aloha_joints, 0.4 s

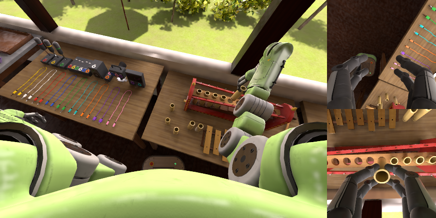R joints 33 31 41 35 126 139 22, 545 -500 324, -3 1 -100, 31 95 0, 10, tips 20 -11 146, 18 15 146, -18 16 146, -18 -14 146. L joints 66 -7 89 36 108 161 -129, 261 599 387, 0 0 -100, 99 15 0, 64, tips 18 40 147, 18 -39 146, -18 -39 146, -18 40 146. Torso joints 819. Base. Head 0 63. Camera 98 0 925, 45 0 -89, 0 -100 0
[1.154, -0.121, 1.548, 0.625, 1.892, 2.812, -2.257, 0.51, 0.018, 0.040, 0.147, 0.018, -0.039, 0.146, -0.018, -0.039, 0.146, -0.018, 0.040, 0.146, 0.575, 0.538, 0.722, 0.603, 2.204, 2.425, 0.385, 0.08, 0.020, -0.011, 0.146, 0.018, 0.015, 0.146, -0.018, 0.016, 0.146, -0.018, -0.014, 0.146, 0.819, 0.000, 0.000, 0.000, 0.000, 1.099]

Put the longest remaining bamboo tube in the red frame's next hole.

[1.155, -0.124, 1.550, 0.626, 1.892, 2.812, -2.258, 0.51, 0.018, 0.041, 0.147, 0.018, -0.040, 0.147, -0.018, -0.040, 0.147, -0.018, 0.040, 0.147, 0.572, 0.566, 0.552, 0.658, 2.325, 2.250, 0.509, 0.00, 0.018, 0.012, 0.134, 0.019, -0.018, 0.128, -0.017, -0.016, 0.129, -0.017, 0.016, 0.129, 0.819, 0.000, 0.000, 0.000, 0.000, 1.098]
